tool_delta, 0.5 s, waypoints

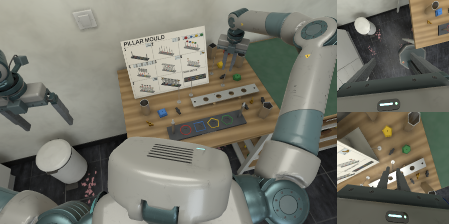R 256 758 763, 0 100 0, 93 0 -38, 24. L -419 568 346, 0 100 0, 99 0 14, 128. Base. Camera 897, -4 83 55, 100 5 0

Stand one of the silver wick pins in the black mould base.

R499501517 L500500500
